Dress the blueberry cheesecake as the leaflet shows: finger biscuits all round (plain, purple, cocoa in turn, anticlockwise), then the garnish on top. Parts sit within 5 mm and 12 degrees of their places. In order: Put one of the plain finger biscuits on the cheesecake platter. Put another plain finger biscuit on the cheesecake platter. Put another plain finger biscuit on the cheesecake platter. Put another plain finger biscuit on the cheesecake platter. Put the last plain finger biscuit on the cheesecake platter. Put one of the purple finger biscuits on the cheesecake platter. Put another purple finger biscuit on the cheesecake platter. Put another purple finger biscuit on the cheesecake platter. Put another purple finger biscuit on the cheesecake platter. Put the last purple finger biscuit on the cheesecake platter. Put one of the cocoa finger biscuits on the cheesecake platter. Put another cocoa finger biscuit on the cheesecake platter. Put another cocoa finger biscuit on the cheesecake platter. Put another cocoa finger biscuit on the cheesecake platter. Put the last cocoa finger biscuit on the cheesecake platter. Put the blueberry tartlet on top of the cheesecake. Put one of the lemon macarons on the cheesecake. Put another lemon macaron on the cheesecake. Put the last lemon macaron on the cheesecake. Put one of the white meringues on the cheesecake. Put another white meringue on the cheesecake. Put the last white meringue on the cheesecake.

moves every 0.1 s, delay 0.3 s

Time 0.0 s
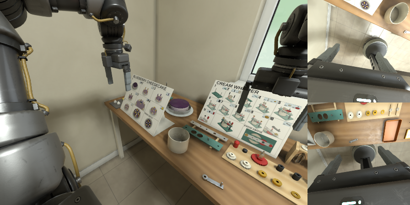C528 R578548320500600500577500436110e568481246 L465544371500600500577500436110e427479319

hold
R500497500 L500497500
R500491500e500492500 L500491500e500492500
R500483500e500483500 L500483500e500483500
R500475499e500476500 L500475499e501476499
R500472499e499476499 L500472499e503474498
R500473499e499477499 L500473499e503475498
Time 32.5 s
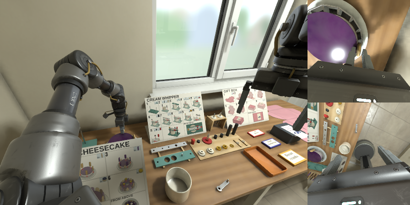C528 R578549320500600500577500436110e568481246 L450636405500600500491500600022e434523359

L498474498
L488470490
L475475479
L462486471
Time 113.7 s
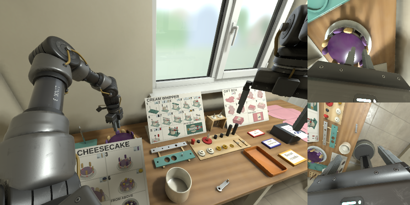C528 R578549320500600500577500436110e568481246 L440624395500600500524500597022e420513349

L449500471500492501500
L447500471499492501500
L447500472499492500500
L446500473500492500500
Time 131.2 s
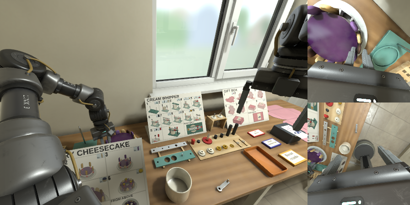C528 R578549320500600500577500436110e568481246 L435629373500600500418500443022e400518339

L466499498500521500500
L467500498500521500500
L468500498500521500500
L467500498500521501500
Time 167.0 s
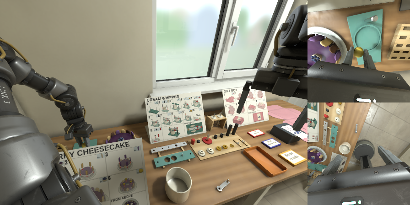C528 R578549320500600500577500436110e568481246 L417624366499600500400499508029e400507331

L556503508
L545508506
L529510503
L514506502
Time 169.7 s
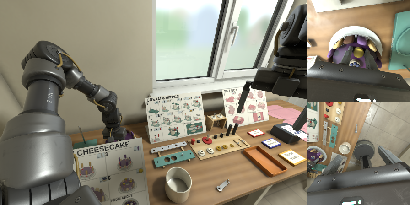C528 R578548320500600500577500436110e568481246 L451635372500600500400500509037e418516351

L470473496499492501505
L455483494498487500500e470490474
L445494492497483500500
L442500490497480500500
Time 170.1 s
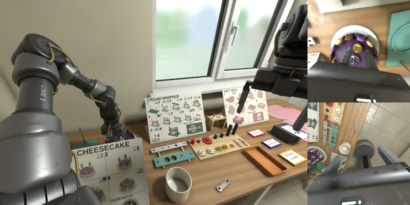C528 R578548320500600500577500436110e567481246 L447626372500600500400500505037e412509343

L441500487497480500500
L443500484497480500500
L444500480497480500500
L446500476497480500500
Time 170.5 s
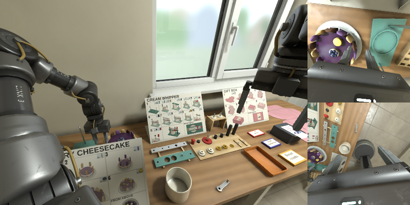C528 R578548320500600500577500436110e568481246 L426623368501600496402501482042e399509332

L447500473497480499500
L450501467497480499500
L453502463497481499500
L458503458497481499500e487494471
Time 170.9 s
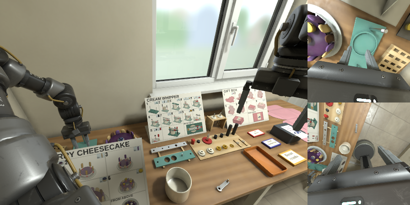C528 R578548320500600500577500436110e568481246 L404623360504600493410500456042e390507321

L463506455498480499500e488496471
L469509451498480499500
L474513449498480498500
L480520450498481498500
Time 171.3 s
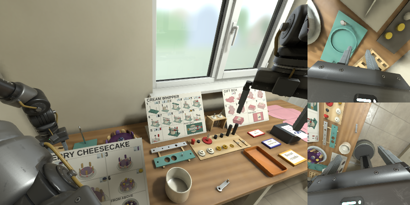C528 R578548320500600500577500436110e568481246 L387625345508599491425500434042e385505309

L486528453498482498500
L492531466499487499500
L496530481499492499500
L499520492
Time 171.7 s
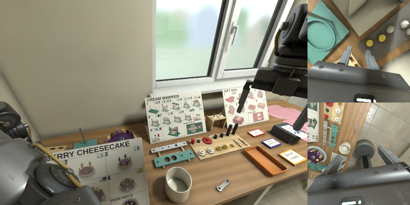C528 R578548320500600500577500436110e568481246 L377631325513599492446500416042e378508299

hold
hold
hold
hold
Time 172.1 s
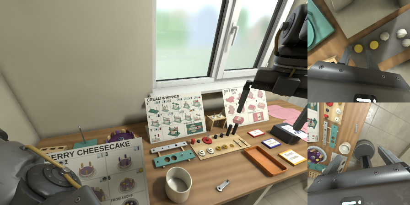C528 R578548320500600500577500436110e568481246 L375641318516598492455500411042e375514298

hold
L500509501
L500517501
L501520501
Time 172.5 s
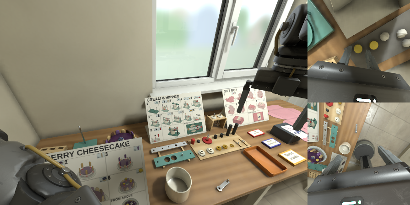C528 R578548320500600500577500436110e567481246 L375641318516598492454500411042e374514298

L500516500
L500511500
L500506499
hold
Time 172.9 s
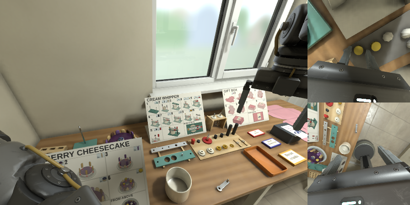C528 R578548320500600500577500436110e568481246 L376647318516598492454500411042e373519301

hold
L500500500
L500500500500500500485
hold
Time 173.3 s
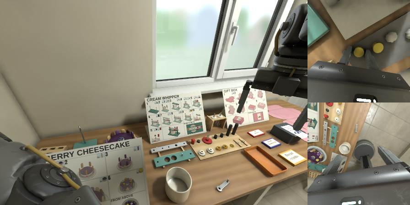C528 R578548320500600500577500436110e567481246 L375649318516598492454500411042e372521302

hold
hold
L500493500
L500480500
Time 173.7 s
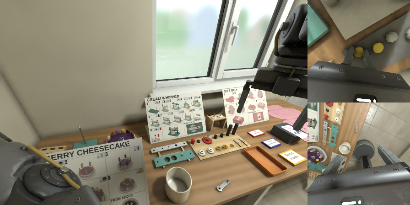C528 R578548320500600500577500436110e568481246 L375649318516598492454500411029e372521302

L501465504
L503454511
L507455524
L512464537
L518476548
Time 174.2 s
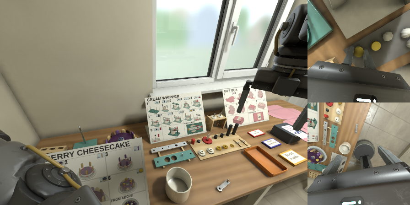C528 R578548320500600500577500436110e568481246 L376640319515598492454500411029e376511298

L524484552
L529490551
L534492548
L537495545501501500500
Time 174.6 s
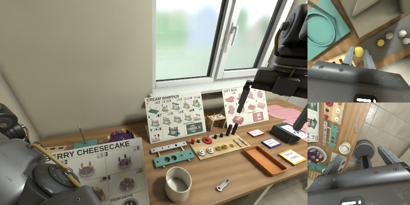C528 R578548320500600500577500436110e567481246 L380627332515599492454500411029e380506301

L540497544501503500500
L542499542500504500500
L544500540500505500500
L545500538500505500500
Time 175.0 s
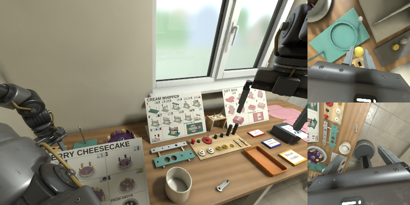C528 R578548320500600500577500436110e567481246 L392624351515598492454500411029e384508312

L547500538501505500500
L548499536500505499500
L548500535500505499500
L547500535500505500500
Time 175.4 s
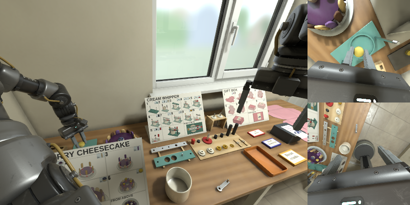C528 R578548320500600500577500436110e568481246 L411623369514599490448499415029e391515328

L549500535501505500500
L544503531501504500500
L536508524501503499500
L523510515
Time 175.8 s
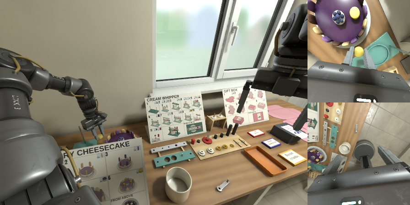C528 R578548320500600500577500436110e568481246 L430624383514598489442499419029e401521342

L511506508
hold
hold
hold
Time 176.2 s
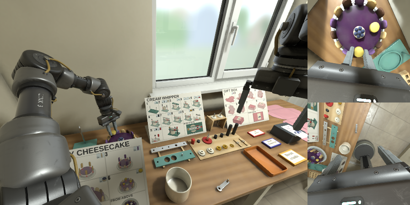C528 R578548320500600500577500436110e567481246 L441626391513598489439499421029e409523349

hold
hold
L499508500
L499515501
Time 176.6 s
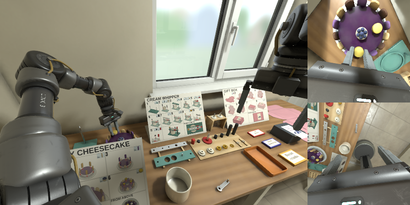C528 R578548320500600500577500436110e567481246 L442627392514598489439500421029e410523350

L500518500
L501516501
L500511500
L500507500
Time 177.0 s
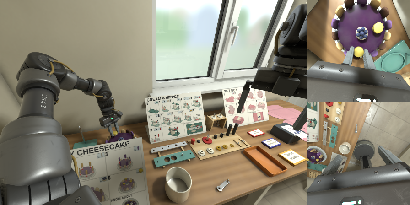C528 R578548320500600500577500436110e568481246 L442631392514598489439500421029e411526351

hold
hold
hold
L500500499500500500508
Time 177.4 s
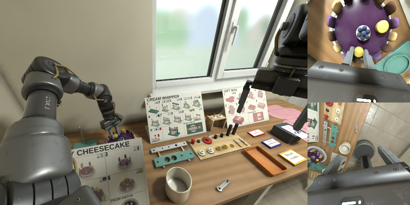C528 R578548320500600500577500436110e568481246 L442635392514598489439500421029e411528352

hold
hold
hold
L500497500
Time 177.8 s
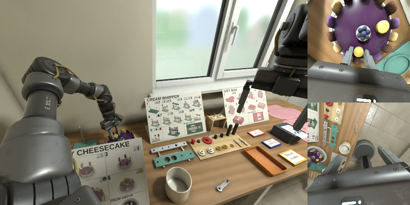C528 R578548320500600500577500436110e568481246 L442635392514598489439500421037e411528352

L500486500
L498473498
L487469490
L474472480500498501505e475482476
L461484471500497500500e466488470
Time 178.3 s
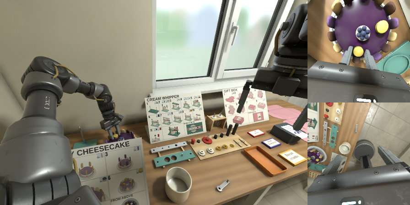C528 R578548320500600500577500436110e568481246 L442633392514598489439500421037e411527351

L454494466499496500500
L451501463499496500500
L451501462499496501500
L452500462500496501500
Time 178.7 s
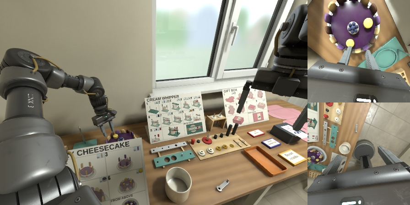C528 R578548320500600500577500436110e568481246 L431623384514599490441501419042e397520339

L452499461500496500500
L453499460500495500500
L454500459499495500500
L455500458499496501500
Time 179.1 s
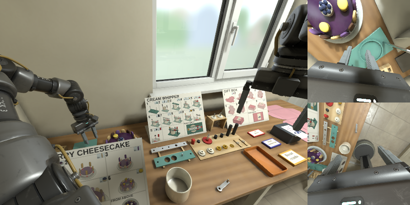C528 R578548320500600500577500436110e568481246 L412623369515599491446500416042e387515324

L456500457499496501500
L460501455500496500500
L462502452500495500500
L466504449500496500500
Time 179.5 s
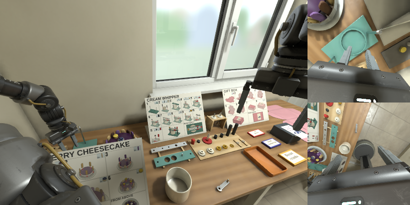C528 R578548320500600500577500436110e568481246 L394623353515598491451500413042e382509310

L470506448500496500500
L478509446500496500500
L484513445500496501500
L492520445
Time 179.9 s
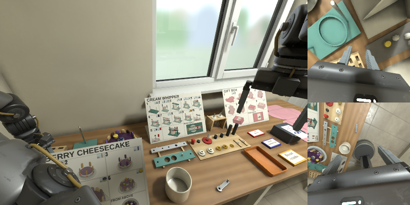C528 R578548320500600500577500436110e568481246 L381624337516598493456500410042e379507300

L497526449
L501531463
L502531478
L502520491499500500500
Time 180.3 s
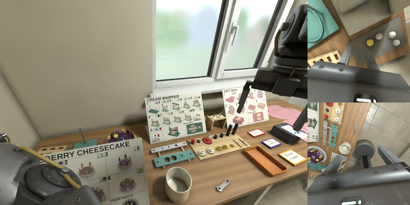C528 R578548320500600500577500436110e568481246 L374630315516599494461500408042e376507287

L501508498
L500500500
hold
hold
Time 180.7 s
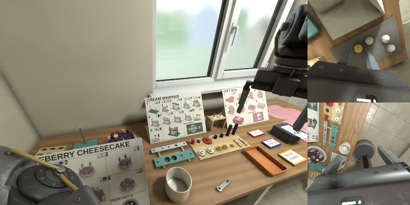C528 R578548320500600500577500436110e568481246 L375641304516598493461500408042e372514284

hold
L500509500
L501517500
L501520500
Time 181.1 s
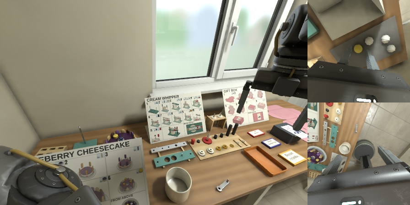C528 R578548320500600500577500436110e567481246 L375641304516598493461500408042e372514285

L500516500
L500511500
L500506500
hold
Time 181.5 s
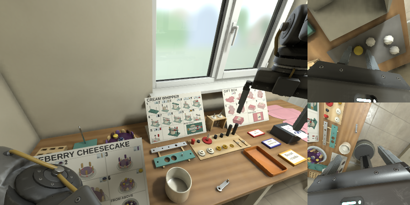C528 R578548320500600500577500436110e568481246 L375647304516598493461500408042e369520287

hold
hold
L500500500500500500485
hold
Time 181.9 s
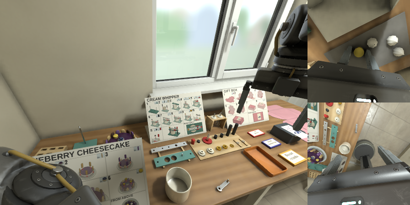C528 R578548320500600500577500436110e568481246 L375649304516598493461500408042e369521287

hold
hold
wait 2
L500493499
L500480499
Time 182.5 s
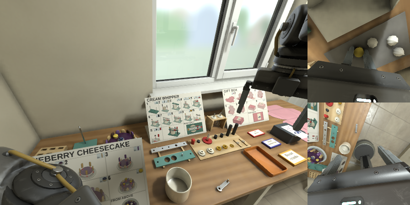C528 R578548320500600500577500436110e568481246 L375649304516598493461500408029e369521287

L499465504500499500500
L499455512500498500500
L498455525500496500500
L498464539500493500500
L501475551500491500500
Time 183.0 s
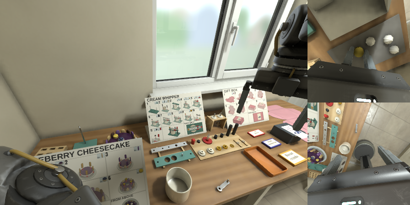C528 R578548320500600500577500436110e568481246 L375643305516598493461500408029e371515285

L505484556500490499500
L511489557500490499500
L518493556500490500500
L524495553501490500500
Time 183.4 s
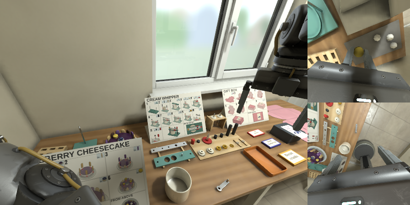C528 R578548320500600500577500436110e567481246 L374627318516599494469500405029e377506288

L530497550501491500500
L535498547501491500500
L539499544500490500500
L542500539500490500500
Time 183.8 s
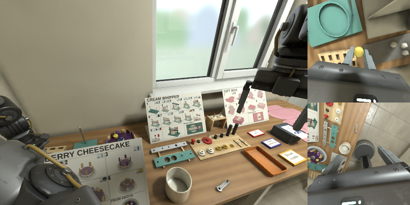C528 R578548320500600500577500436110e568481246 L380624340517598496482499402029e378508299

L546500537500490500500
L549500534500491500500
L550500531501491500500
L551500528501491500500
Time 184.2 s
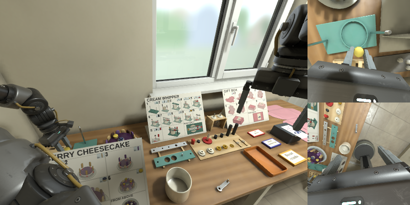C528 R578548320500600500577500436110e568481246 L395624358517598499495500400029e380513310

L552500526500490500500
L553500525500490500500
L555500524500490499500
L552499521501491499500
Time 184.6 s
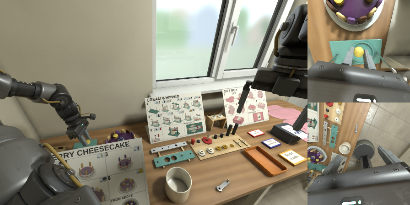C528 R578548320500600500577500436110e568481246 L415624371517599501508500400029e383520321

L546499517501492500500
L540499514500493500500e519517526
L540499514500493500500e528495525
L544499515501493499500e539480526
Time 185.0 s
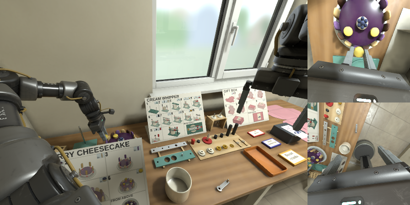C528 R578548320500600500577500436110e568481246 L438624381517598504523500403029e388534337

L546502513501494499500
L541507510500496499500
L531510508
L517507505
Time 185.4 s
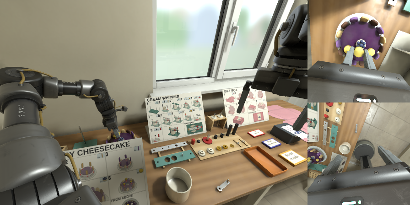C528 R578548320500600500577500436110e568481246 L452624386516599505532500405029e398532344

hold
hold
hold
hold
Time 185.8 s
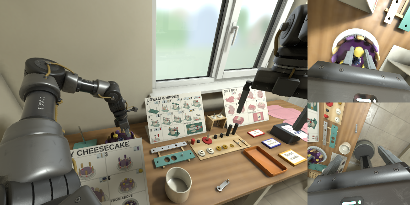C528 R578549320500600500577500436110e567481246 L464627389516599506535500406029e410528351

hold
L500508501
L500515501
L500518500
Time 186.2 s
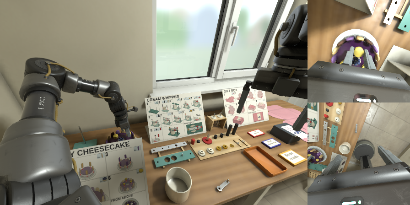C528 R578548320500600500577500436110e568481246 L464627390517598506535500406029e410528352

L501515500
L500511500
L500507500
hold
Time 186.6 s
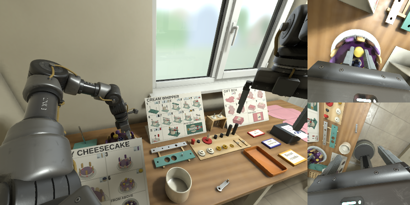C528 R578548320500600500577500436110e568481246 L464633390517598506535500406029e411531353

hold
hold
L500500500500499501508
hold
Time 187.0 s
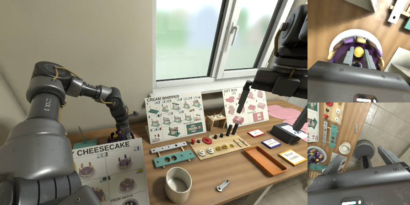C528 R578548320500600500577500436110e568481246 L464635390517598506535500406029e412531354

L500500500500500500500
hold
L500492499
L500477499
L491468496500499500500
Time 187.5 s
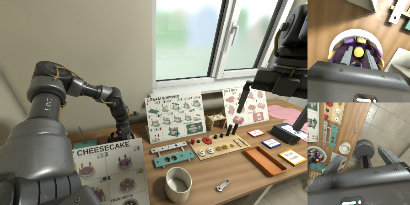C528 R578548320500600500577500436110e567481246 L464635390516598506535500406037e412531354

L473470490500498501500
L459480486499496502503
L454491485499495502500
L455499484499494502500e462519475
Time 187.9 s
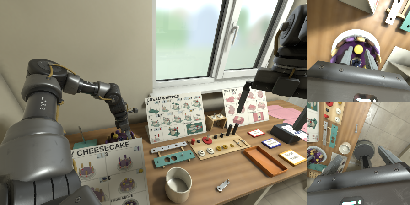C528 R578549320500600500577500436110e567481246 L461627389516598506536500407037e405528349

L455502483499494502500e471503474
L453501482499494503500e481478472
L449499480499493503500e485468469
L445499477498492503500e485469467
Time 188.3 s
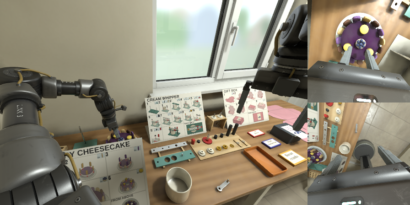C528 R578548320500600500577500436110e568481246 L445623383514599507543500409040e391534338

L442500476498492503500
L440501474498492503500
L442500472498491503500
L444499471498491502500
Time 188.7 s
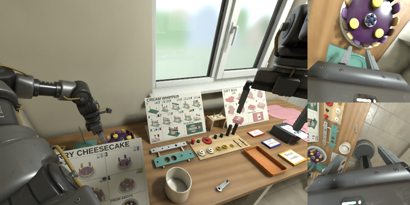C528 R578548320500600500577500436110e567481246 L427623377511599506550500413040e386525329

L446499469498492502500
L446500466498492503500
L449500463498492503500
L452500460498492503500
